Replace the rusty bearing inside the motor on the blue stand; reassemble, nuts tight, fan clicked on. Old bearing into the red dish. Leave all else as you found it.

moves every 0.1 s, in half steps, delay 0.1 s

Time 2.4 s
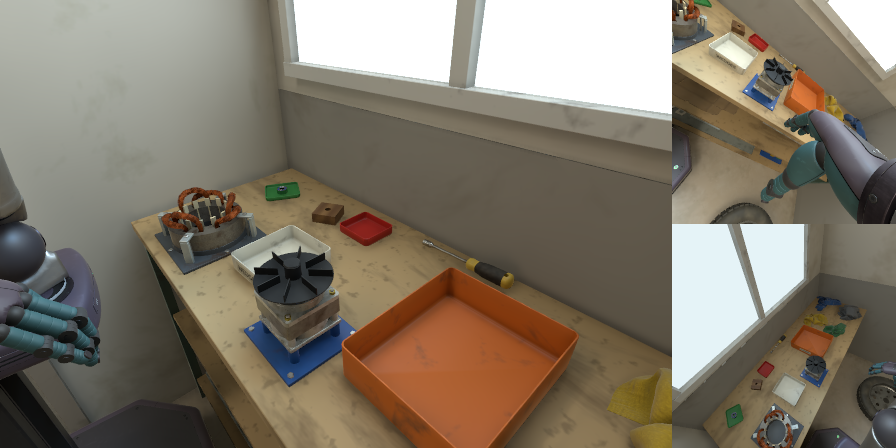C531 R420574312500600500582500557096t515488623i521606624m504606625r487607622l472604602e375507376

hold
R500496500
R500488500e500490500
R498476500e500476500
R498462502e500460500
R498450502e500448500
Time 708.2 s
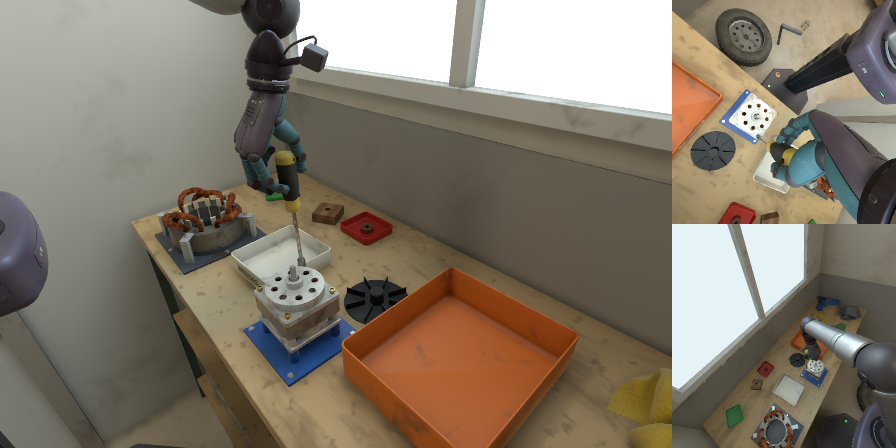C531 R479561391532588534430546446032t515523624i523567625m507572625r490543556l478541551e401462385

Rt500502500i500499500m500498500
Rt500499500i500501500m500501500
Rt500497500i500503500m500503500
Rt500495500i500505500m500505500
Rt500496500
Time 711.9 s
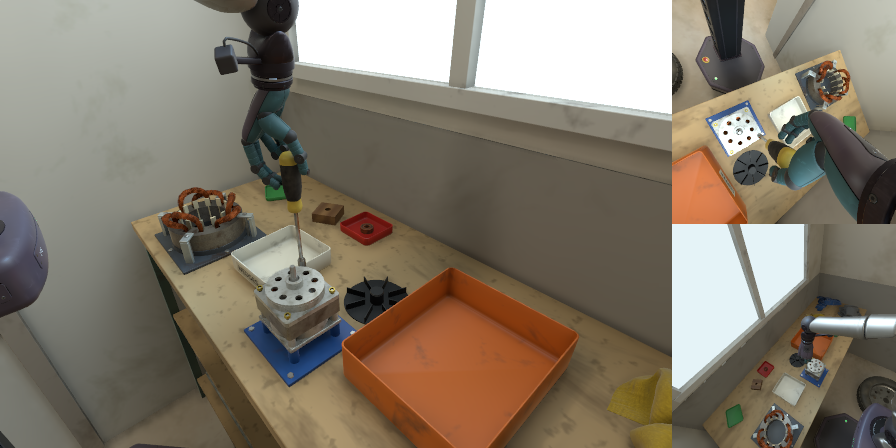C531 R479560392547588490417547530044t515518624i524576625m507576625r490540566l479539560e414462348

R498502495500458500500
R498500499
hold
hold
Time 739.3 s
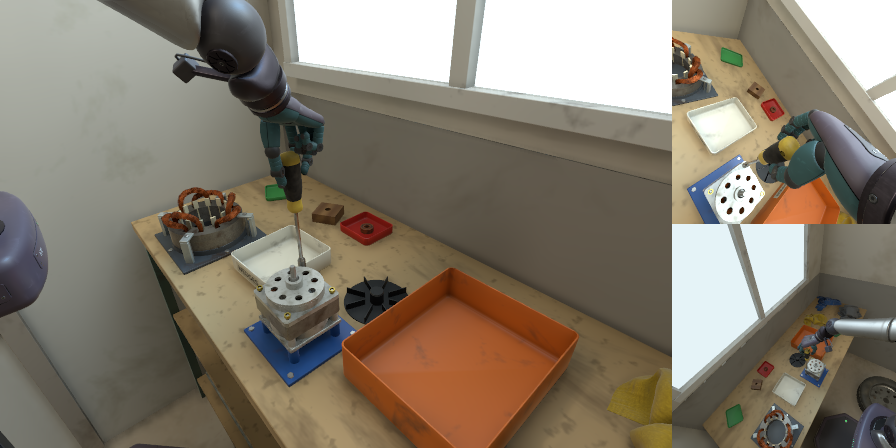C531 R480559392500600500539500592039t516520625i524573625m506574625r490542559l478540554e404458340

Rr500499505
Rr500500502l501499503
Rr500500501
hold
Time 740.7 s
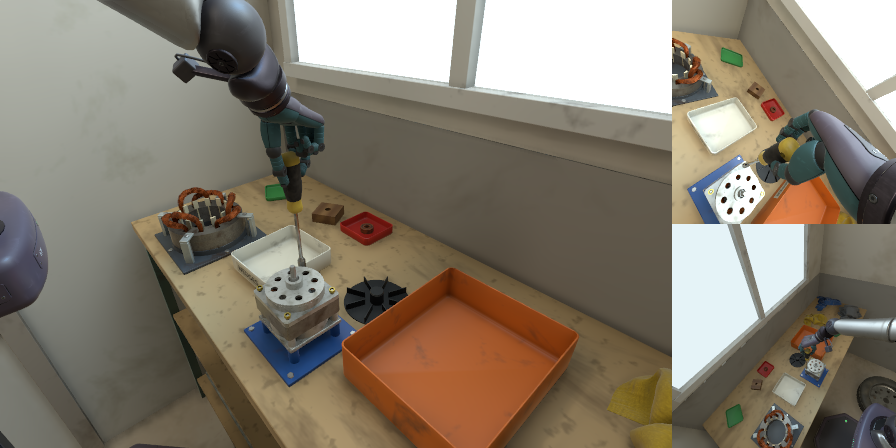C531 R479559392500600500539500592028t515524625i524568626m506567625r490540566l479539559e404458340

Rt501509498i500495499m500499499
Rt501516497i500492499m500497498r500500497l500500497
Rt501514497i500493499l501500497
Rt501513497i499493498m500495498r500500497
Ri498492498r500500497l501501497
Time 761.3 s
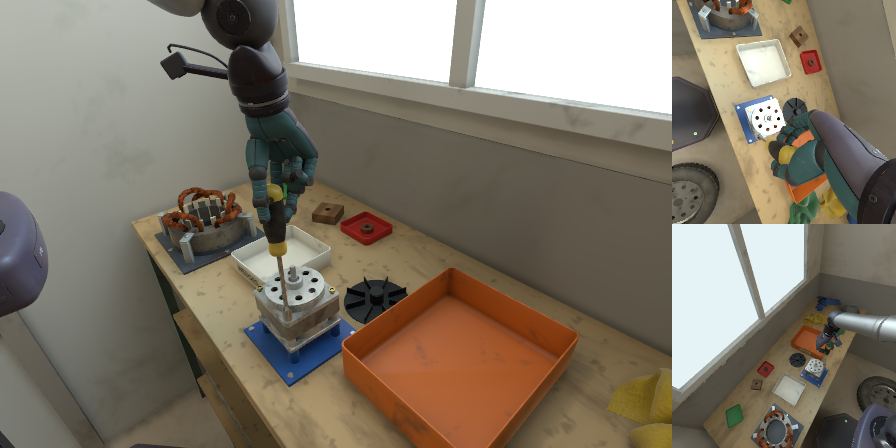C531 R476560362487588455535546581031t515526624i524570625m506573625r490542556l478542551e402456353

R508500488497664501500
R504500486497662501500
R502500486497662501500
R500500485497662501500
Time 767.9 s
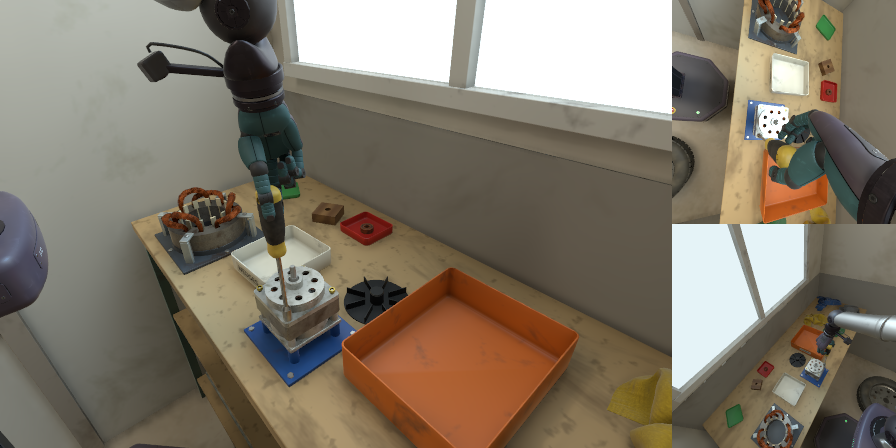C531 R476559361517588456480547586044t515517625i524576625m507576625r490540566l479539560e401455350

R491504487502338501500
R492506488500352500500
R496508489502374501500
R497506492500410500500
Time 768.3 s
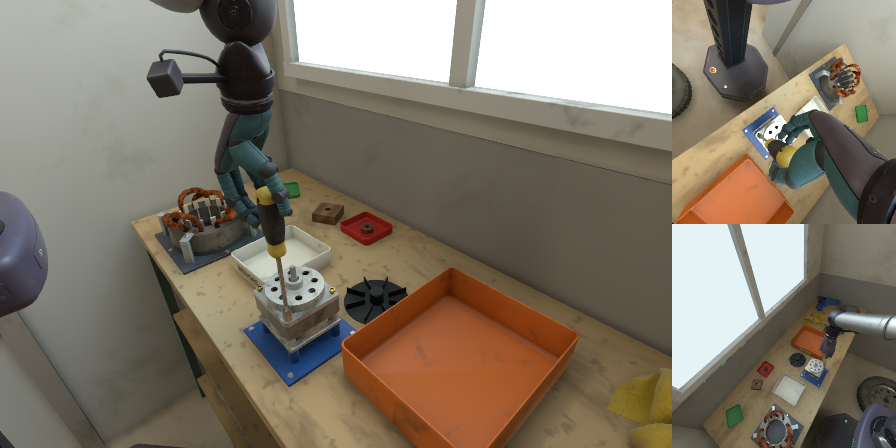C531 R476560360544588483423547543044t515517625i524576625m507576625r490540566l479539560e402456346

hold
R497502497500476500500
hold
hold
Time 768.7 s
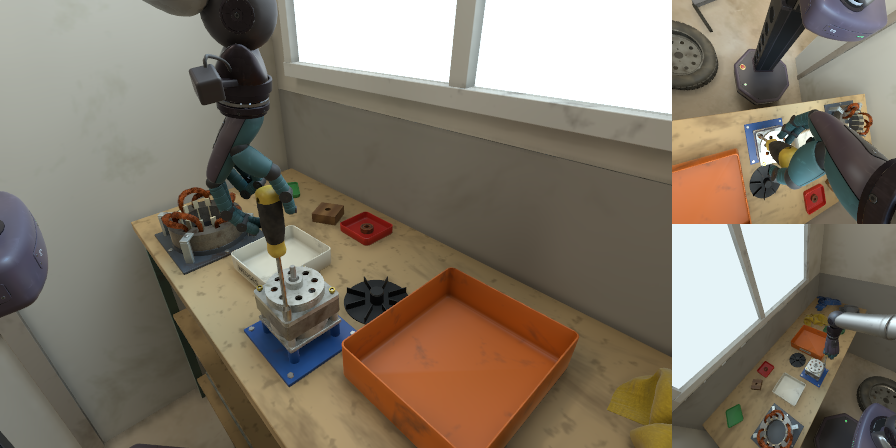C531 R476560360548588501412547511044t515517625i524576625m507576625r490540566l479539560e403456344

hold
Rt500503500i500498500m500498500
Rt500506500i500495500m500495500
R498498499
Rt500500499i500496500m500501500
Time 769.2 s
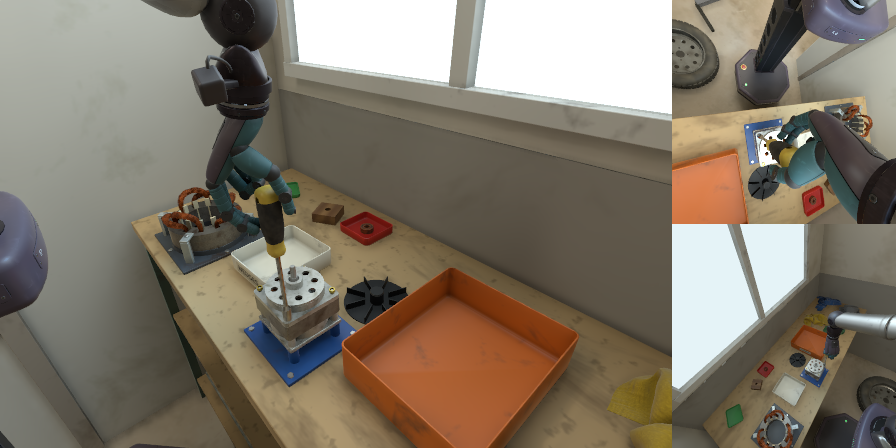C531 R476561360547588502412547510040t515520625i524574625m507574625r490540566l479539560e403456344

Rt500499500i500496501m500501500
Ri500496500
Ri500498500
Rt500506499m500497499l500500499
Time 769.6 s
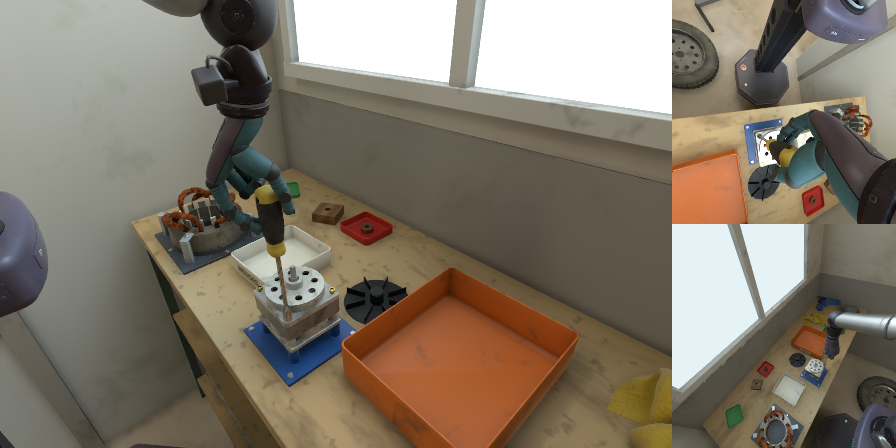C531 R476561360547588502412547510038t515519625i524570626m507575625r490540566l479539560e403456344

Rt501510498i499497499m500495499r500500497l501500497
hold
Rt500508499i499495499m500495499r500500497
Rt500509498i499493498m500494498r500500497l501500497
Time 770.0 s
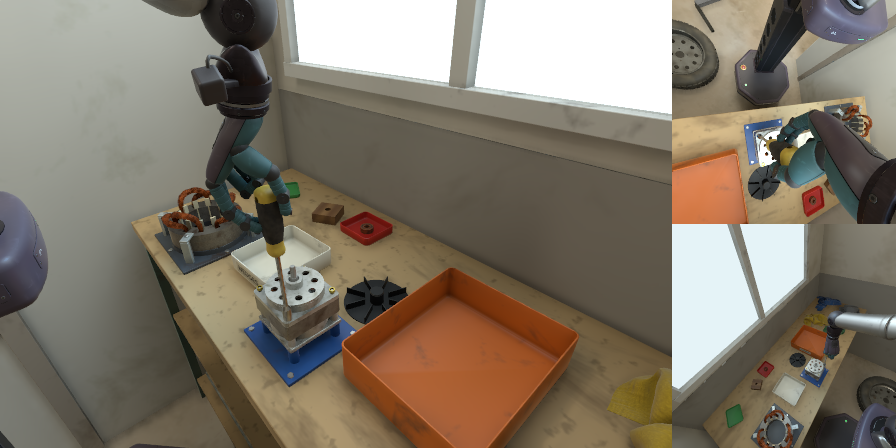C531 R475561360547588502412547510034t516524624i524570625m507574625r490540563l479539557e403456344

hold
R500500500500518500500t500510498i499492498m499492498r500500497
R499498502500544500500r500500497l500500498
R501498507501582498500t501512498i499492498m500491498l500500498
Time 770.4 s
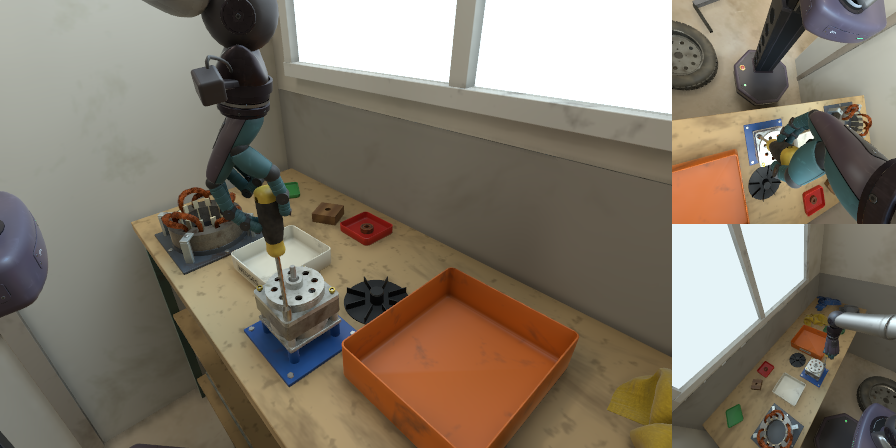C531 R476561360547588500412546513032t515524623i524569625m506574625r490540560l480539554e403457344

R502498510499616497500t501510498m500492498r500501497l500501498
R504498511499642497500t501511498m500491498
R507498510499654497500t501513497i499491498m500490497l500501499
R507498508499660497500t501515497i499490498m500489497r499501499l500501499
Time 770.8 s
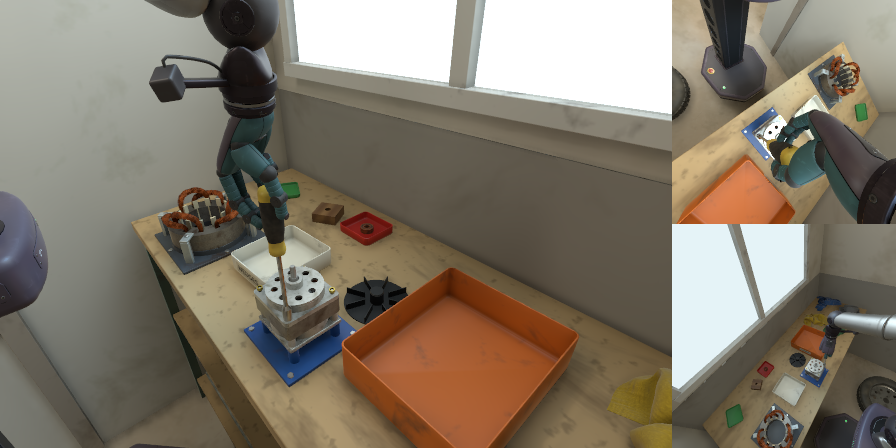C531 R476561361539588474433547558032t515525623i524569625m506574625r491541557l479540552e403456347

R511498505499662497500
R512498503498664499500r499501499l500501499
R513498500498664499500t501514497r500502499
R512500497498664499500
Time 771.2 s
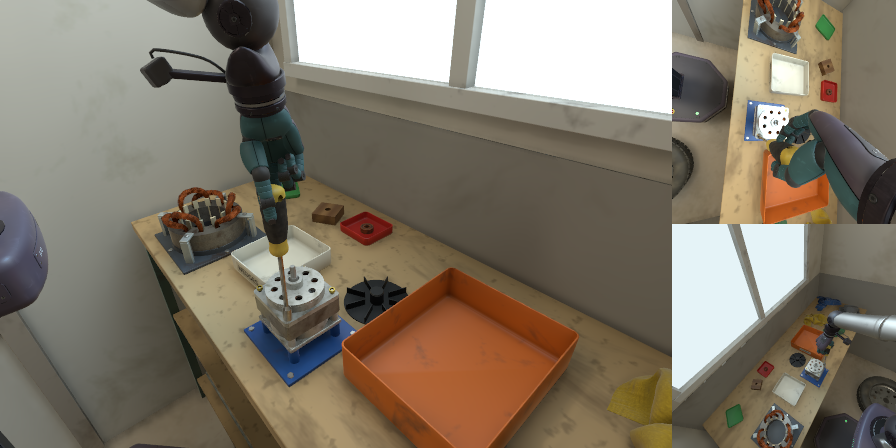C531 R476561361512588455489547588031t515525624i524568625m506574625r490542556l479541551e402456351

R511500494498662499500
R509500491498662499500
R507498490498662499500
R506498487498664499500
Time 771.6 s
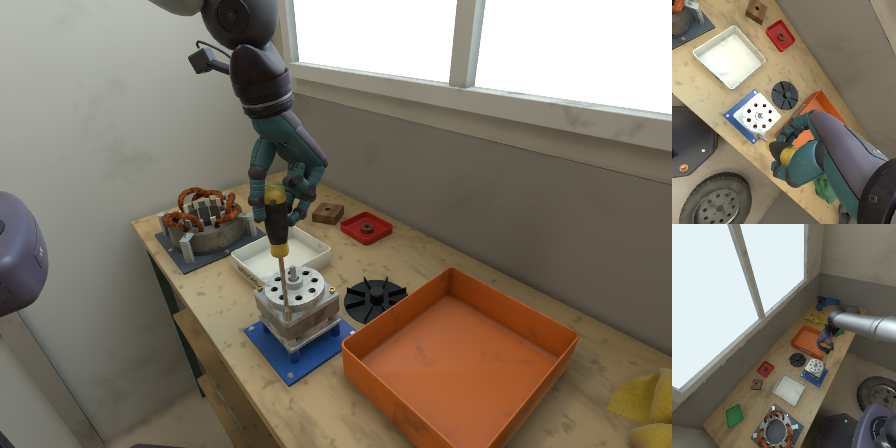C531 R477561361470588464565547560031t515525624i524568625m506574625r490543556l478541551e402456356

R504498486497664501500
R502500486497664501500
R498500486499664502500
R495500487499664502500
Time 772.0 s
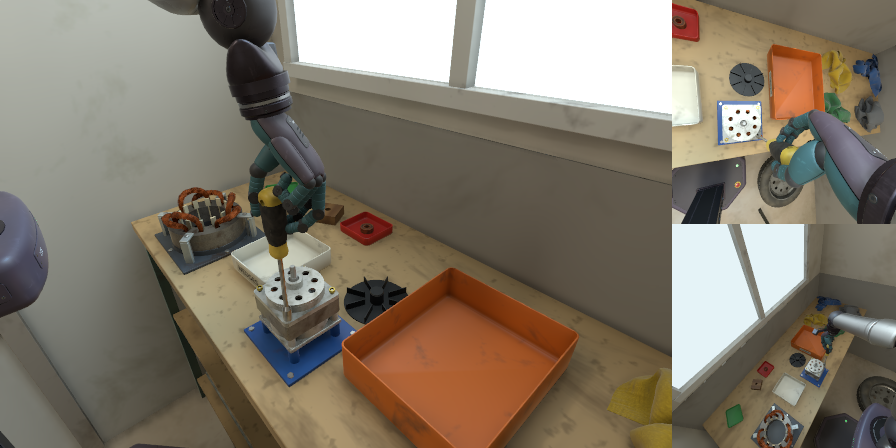C531 R477561360453588498588547491031t515525623i524568625m506574625r490543556l478541551e401456363

R491498487499664502500
R490498489499662502500
R489498491499662502500
R488498492500664500500
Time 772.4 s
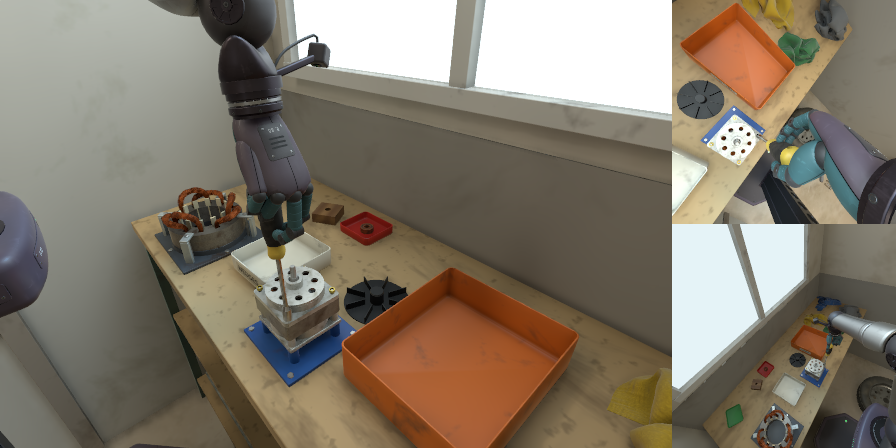C531 R477561360467588534551547428031t515525623i524568625m506574625r490543556l478541551e401457369

R485498495500664500500
R484498497502664501500
R484498501502662501500
R486498502502662501500
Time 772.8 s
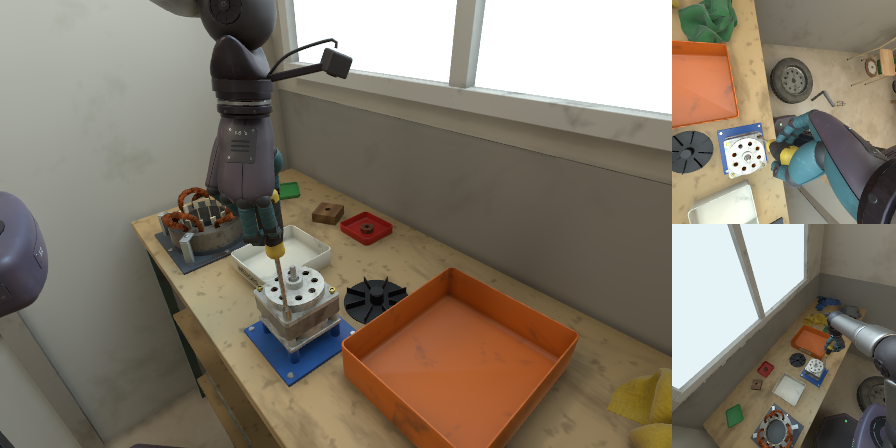C531 R476561360504588547480546414031t515525623i524568625m506574625r490543556l478541551e401458375

R486498507502662501500
R490498508503648499500
R492498507501626498500
R494498504501590498500
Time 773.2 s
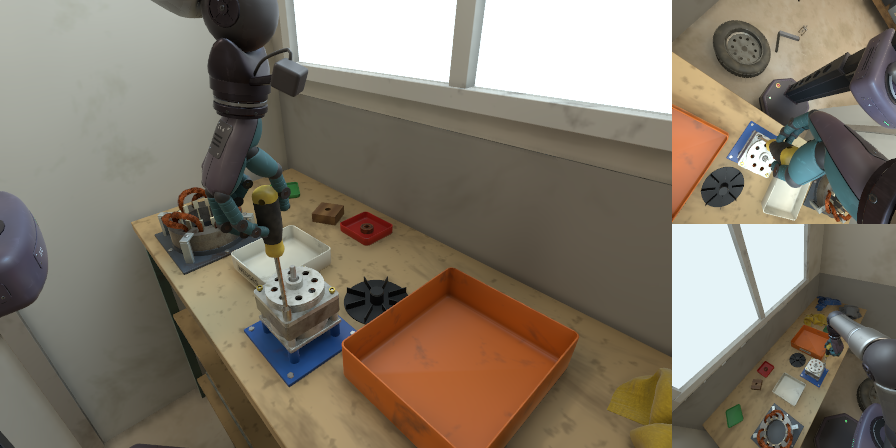C531 R476561360537588529423546456031t515525624i524568625m506574625r490543556l478541551e402461381

hold
Rt502513498
Rt501508499i499493499m500492498
hold
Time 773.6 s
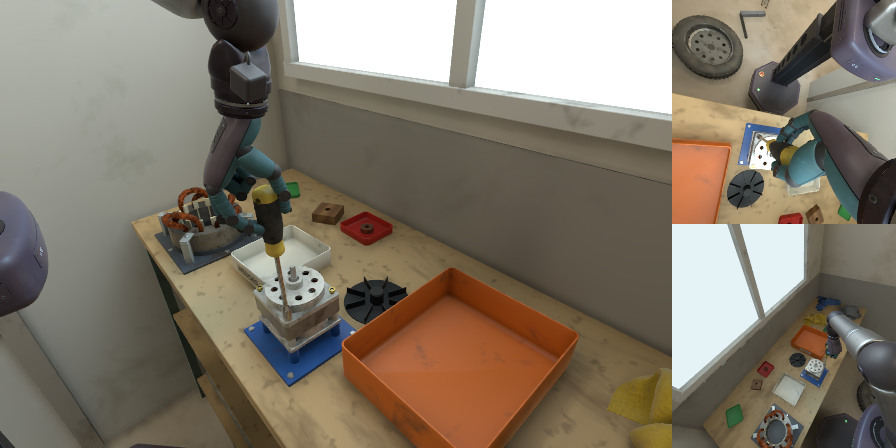C531 R475561360543589517414546480031t515525624i524568625m506574625r490543556l478541551e402462383

Ri498493498
Ri499494498
Rt501504499i499497499m500497499
Rt500499500i501500500m500501500
Rt500497500i500502500m500503500
Rt500496500i500504500m500504500
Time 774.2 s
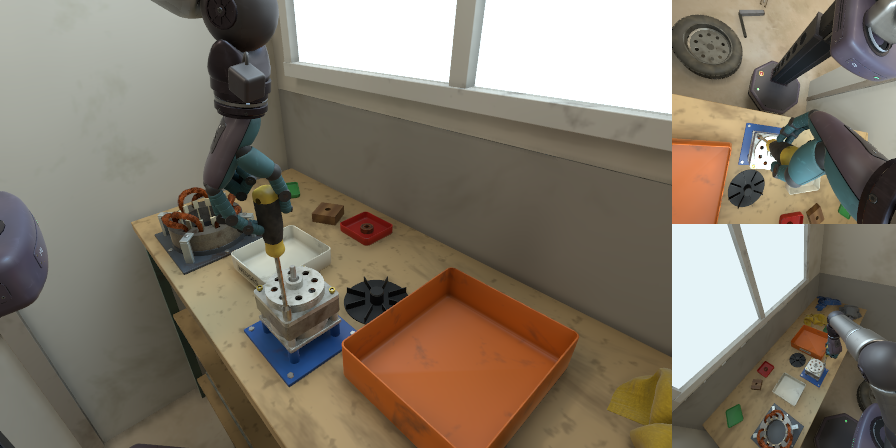C531 R475560360544588517413546481033t515524624i524569625m507574625r490543556l478541551e402462383

Rt500496500i500504500m500504500
R498500499i500506500m500501500r500499502l500499501
Rt500498500m500498500r500498504l500499503
Rr500497505l501498507
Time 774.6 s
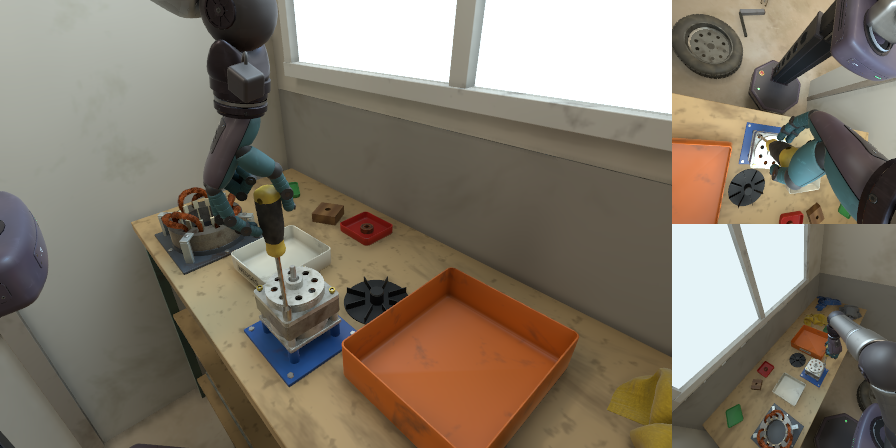C531 R476560360544588517414547481042t515519624i524574625m507579625r490543556l478541551e402461383

R499498497500482500500t500499500r500499506
R501494494500458500500l500500503
R504492491500418500500r500501503l500500502
R505490489500384500500r500500502l500500502
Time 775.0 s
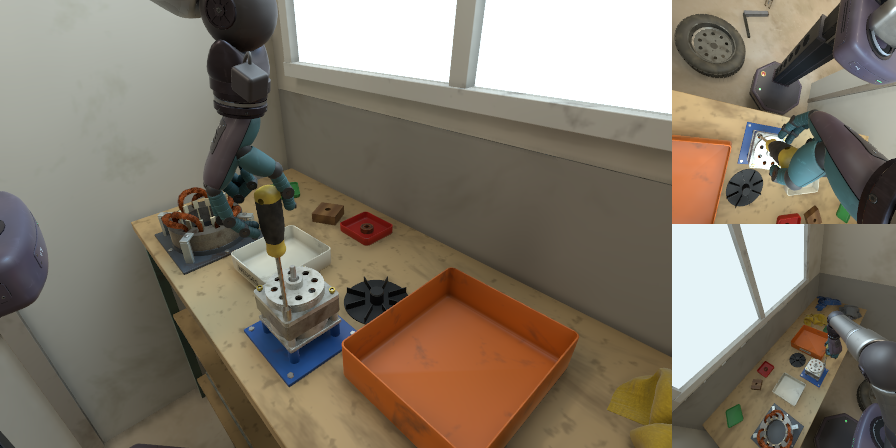C531 R476560360543588520415547475044t515518624i524577625m507576625r490541563l479539557e401461383

R509490491500358500500r500500502
R510494492500346500500i499499500
R511496494500340500500r500499501
R512498497500338500500
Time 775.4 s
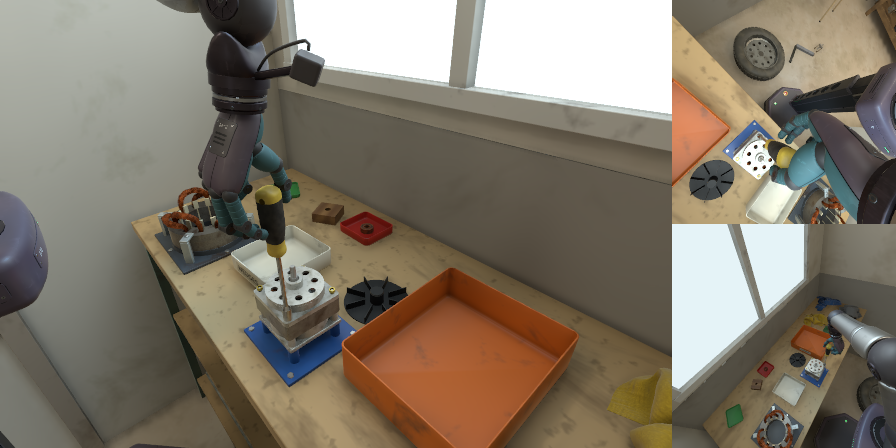C531 R476559360523588542447547429044t515518624i524577625m507576625r490541565l479539559e401459378

R511498501500338500500
R510498502500336500500
R509498504500336500500
R508498506498336499500
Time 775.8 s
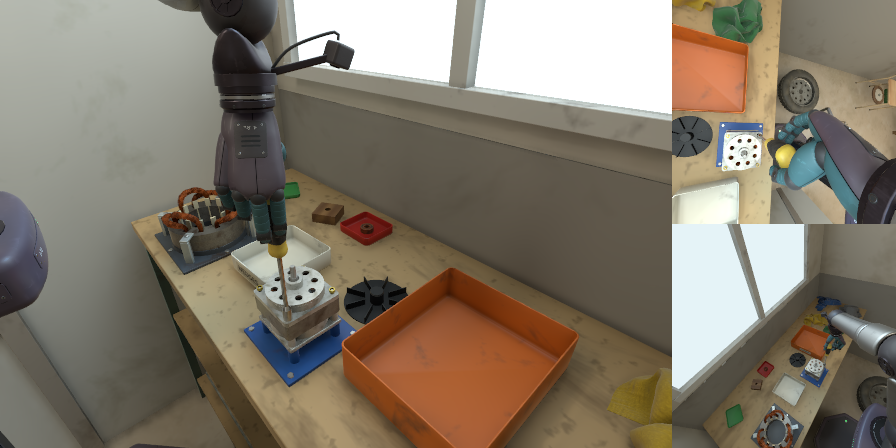C531 R477559360484588545517547414043t515518624i523576625m507576625r490540566l479539559e401458373

R507500510498338499500
R504498511499338497500
R501498512500338500500t500499500
R497498512500336500500
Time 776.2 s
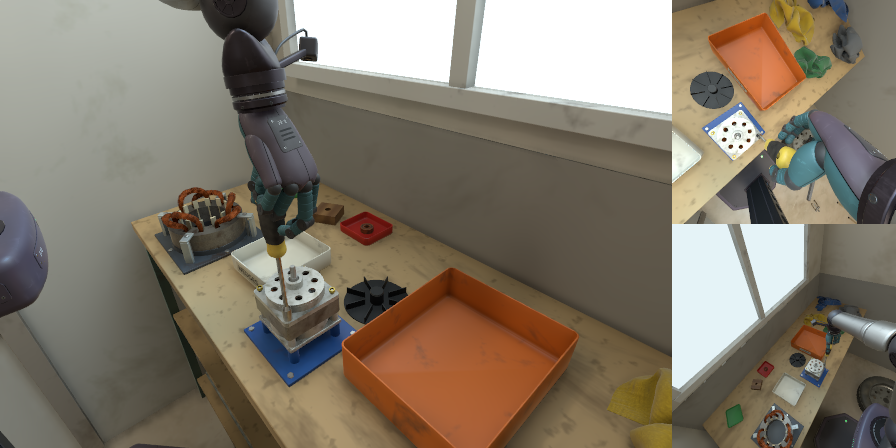C531 R477559360458588522571547448043t515518624i523576625m507576625r490540566l479539559e401456367

R495498511500336500500
R492498512501336498500
R491498509501338498500
R488498508501338498500
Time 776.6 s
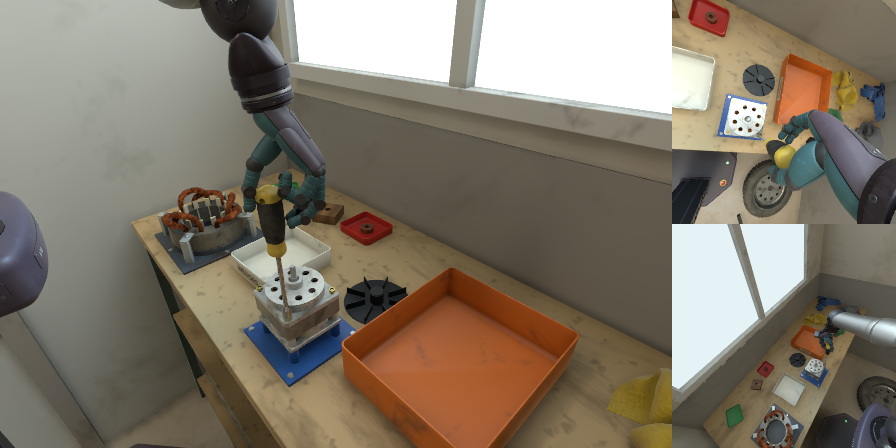C531 R477559361455588483586548519044t515517624i523576625m507576625r490540566l479539559e401456361

R487500505502338501500
R486500502502336501500
R485500500502336501500
R486498498503336499500
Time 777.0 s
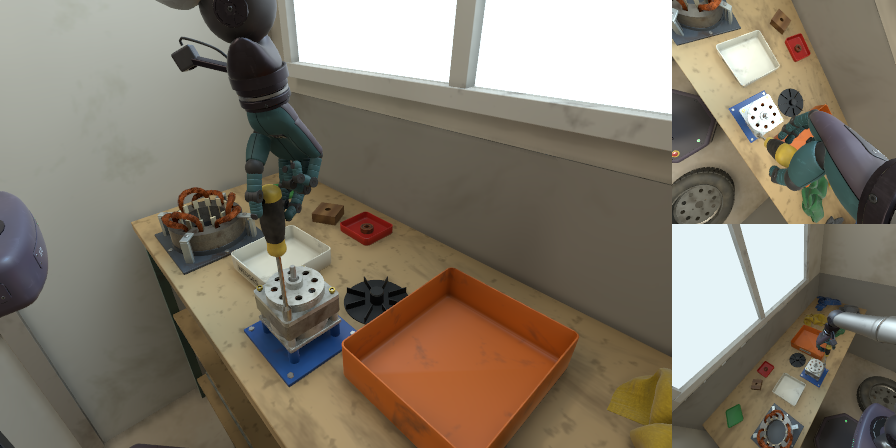C531 R476559361488588454535548581044t515517624i523576625m507576625r490540566l479539559e401455355

R485498493502336501500
R486498492500336500500
R488502488500336500500
R490504489500338500500
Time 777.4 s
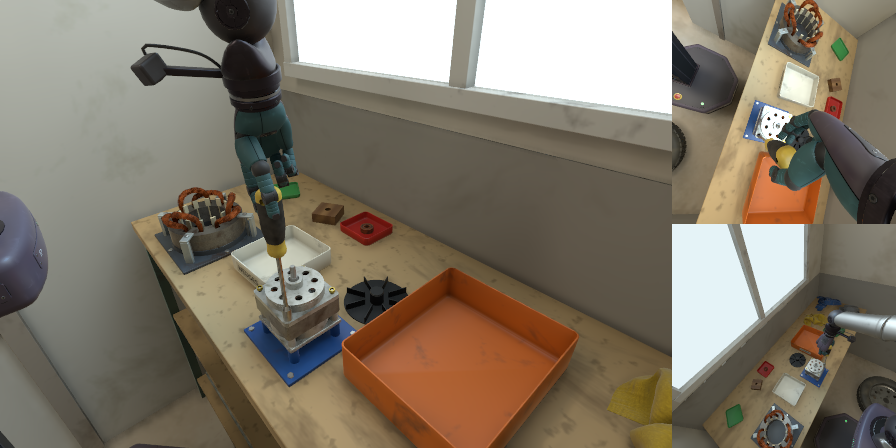C531 R476559361526588460462547580044t515517624i523576625m507576625r490540566l479539559e401455350

R492506488502352501500
R496508489502374501500
R497506492502410501500
hold
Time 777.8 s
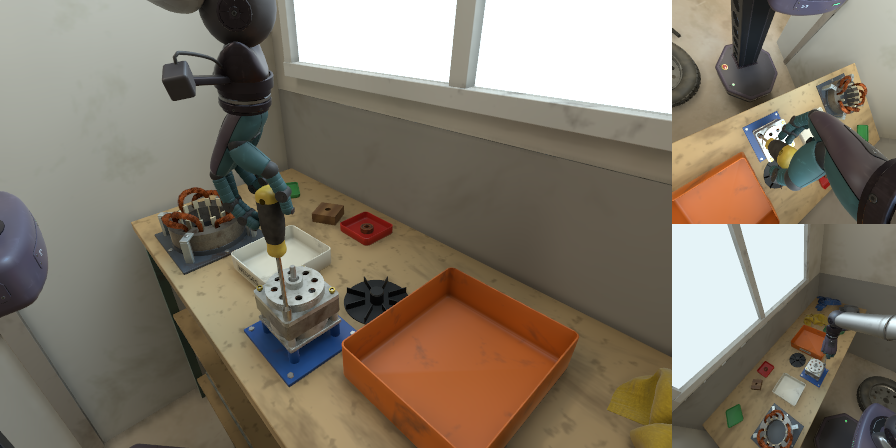C531 R476560360547588491417547529044t515517624i523576625m507576625r490540566l479539559e402456346

R496502498500476500500
R498500499
hold
hold
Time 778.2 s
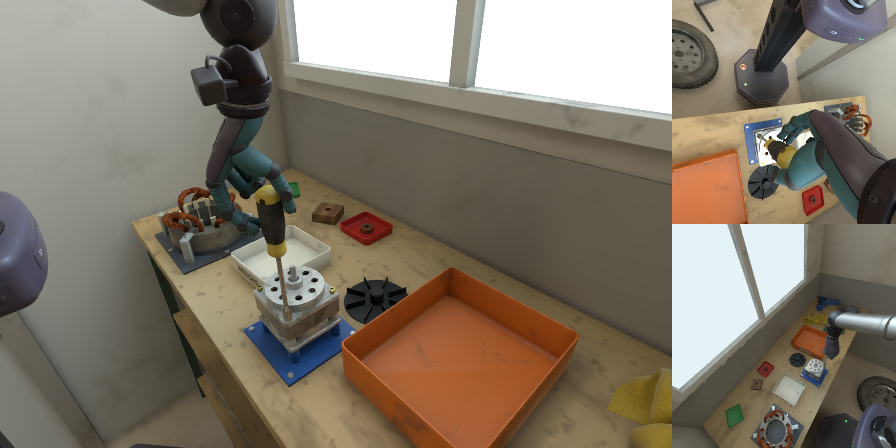C531 R476560360547588502412547510044t515517624i523576625m507576625r490540566l479539559e402456345

Rt500502500i500498500m500498500
Rt500505500i500495500m500495500
hold
Ri500495500m500495500
Rt500498500i501500500m500495500
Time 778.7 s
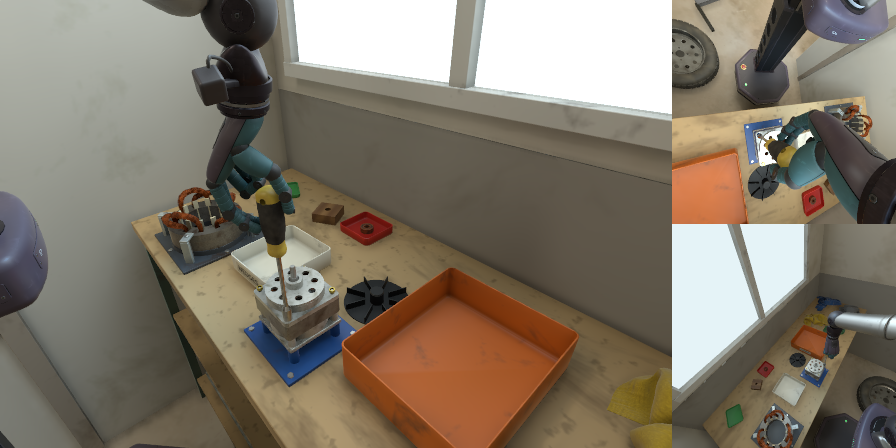C531 R476561360547588502412547510037t515521624i523572626m507572625r490540566l479539559e403456345

Rt500501500i500499500m500499500
Rt501513498i499494499m499495498r500501499l500500499
Rt502523495i499489498m499492497r500500497l501500497
Rt501520496
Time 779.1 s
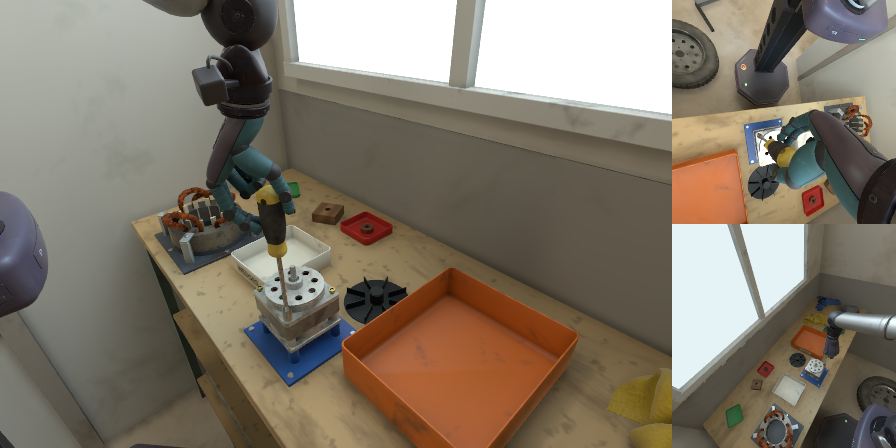C531 R476561360547588502412547510035t515521624i524571626m506571625r490540566l479539559e403456345

Rt501519495i499488497m500489496r500500497
Rm500488496r500500497l500500498
R500500500500518500500t501519495m500487496l500500498
R499500502499544497500t501520495i498488497r500500497l500500498
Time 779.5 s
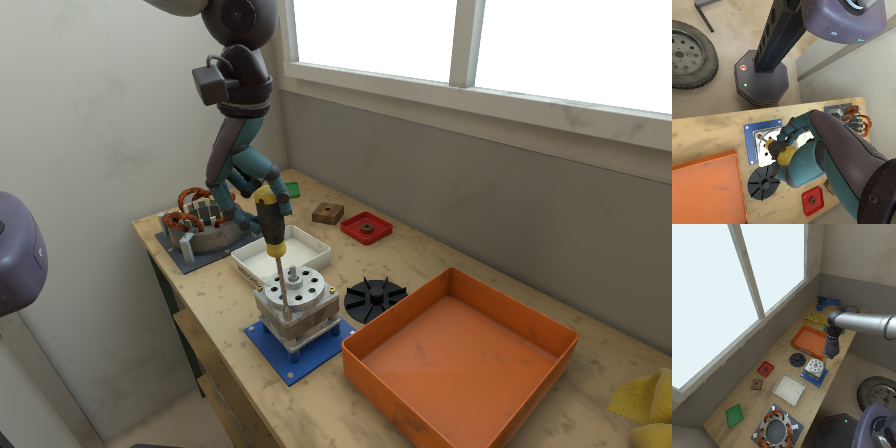C531 R475560360547588502412546510032t515524624i524570625m506571625r490540562l479539556e403456345

R499500506499582497500t502523494i498486497m499486495r500500497l500501498
R502500510499616497500t502526492i498485496m499484494l500501498
R504500511499642497500r500501498l500501498
R508500510499654497500l500501498
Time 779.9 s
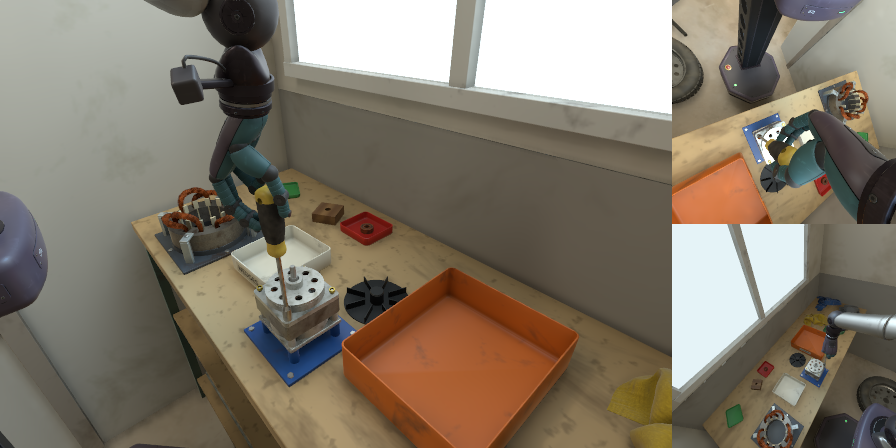C531 R475561361545588487419546537032t515524624i524570625m506571625r491540559l479540553e403456346

R509498509499660497500r499501498
R511498505499662497500
R512500503499664497500
R513500500499664497500r500502499l500501499
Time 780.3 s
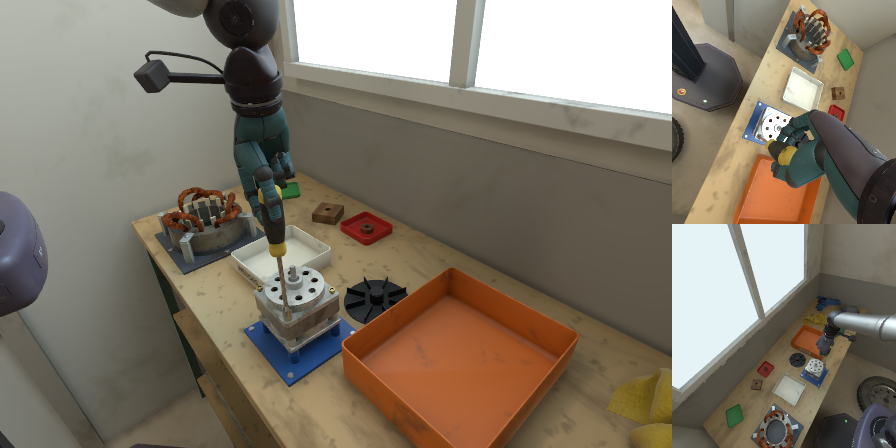C531 R476561361525588461462546580032t515524624i524570625m506571625r490541557l478541551e402456350

R512500497498664499500
R512500492498662499500
R509498491498662499500
R508500488496662498500
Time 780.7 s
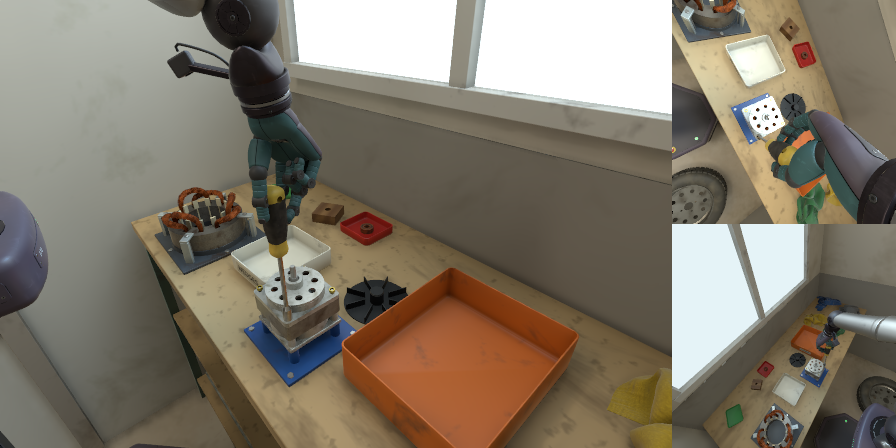C531 R477561361482588457543546577032t514524624i524570625m506571625r490543556l478542551e402456355

R506500487497664501500
R504500486497664501500
R500500485497664501500
R498500486497664501500
